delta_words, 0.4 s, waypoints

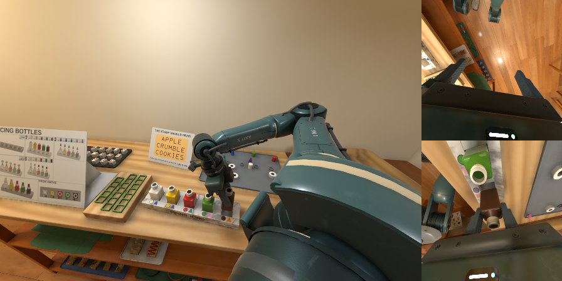R 58 409 306, 37 93 -8, 22 -1 98, 39. L -318 239 -13, 0 100 0, -67 0 -74, 110. Base. Head -48 31. Camera 519, 0 52 85, 100 0 0

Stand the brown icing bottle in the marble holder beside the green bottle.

R left 1 down 7 near 3 tipaway 0 close 39 L right 0 B500500500 E504501
